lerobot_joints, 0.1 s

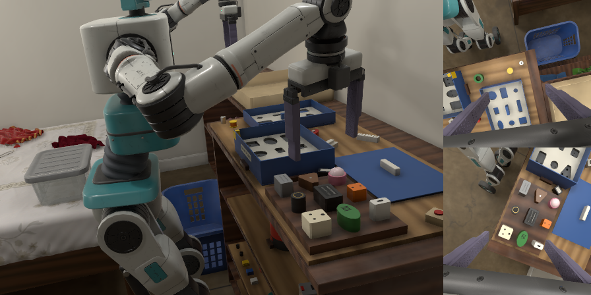R joints 57 77 -34 95 -85 110 -93, 404 -454 220, 3 17 -98, 94 33 8, 128. L joints 111 75 -82 108 105 -115 36, 370 392 290, 0 0 -100, 0 100 0, 128. Torso joints 356. Base. Camera 132 -1187 510, 10 93 -35, 99 -14 -10
{"right_j1.pos": 57.2, "right_j2.pos": 77.2, "right_j3.pos": -33.6, "right_j4.pos": 95.0, "right_j5.pos": -85.4, "right_j6.pos": 110.5, "right_j7.pos": -92.7, "right_grip.pos": 100, "left_j1.pos": 110.6, "left_j2.pos": 75.3, "left_j3.pos": -81.6, "left_j4.pos": 107.9, "left_j5.pos": 104.7, "left_j6.pos": -115.0, "left_j7.pos": 36.3, "left_grip.pos": 100, "t1.pos": 356.0, "forward.pos": 0.0, "left.pos": 0.0, "turn_left.pos": 0.0}

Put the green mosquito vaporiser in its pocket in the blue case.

{"right_j1.pos": 78.6, "right_j2.pos": 75.3, "right_j3.pos": -58.2, "right_j4.pos": 91.7, "right_j5.pos": -86.4, "right_j6.pos": 108.3, "right_j7.pos": -85.4, "right_grip.pos": 100, "left_j1.pos": 111.6, "left_j2.pos": 75.1, "left_j3.pos": -82.2, "left_j4.pos": 107.6, "left_j5.pos": 105.1, "left_j6.pos": -115.3, "left_j7.pos": 36.3, "left_grip.pos": 100, "t1.pos": 352.6, "forward.pos": 0.0, "left.pos": 0.0, "turn_left.pos": 0.0}
